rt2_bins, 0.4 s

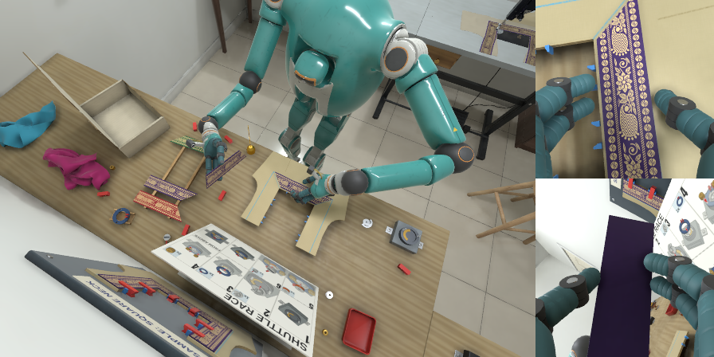R 624 42 221, 46 82 35, 57 3 -82, 40, tips 0 -29 145, 12 24 146, -12 30 147. L 440 232 51, 16 -55 -82, -99 -10 -13, 51, tips 0 35 145, 12 -33 146, -12 -34 147. Base. Camera 762 365 858, -30 -28 -91, -68 74 0

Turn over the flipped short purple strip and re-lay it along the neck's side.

0 128 128 128 128 128 128 204 128 128 128 128 128 128 128 128 128 140 131 128 128 128 128 149 128 128 128 128 127 128 128 128 128 128 128 128
